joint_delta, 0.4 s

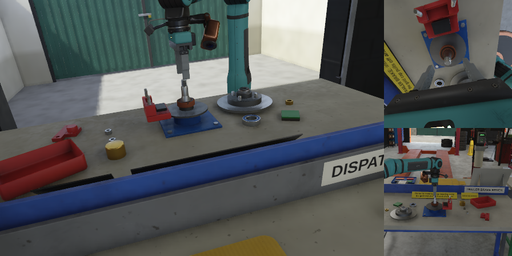R joints 53 -5 100 0 85 -131, 388 -439 169, 0 0 -100, -98 21 0, 70. Camera 1168 -785 371, -82 38 -42, 45 89 -8

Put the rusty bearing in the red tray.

R500500513499486500500
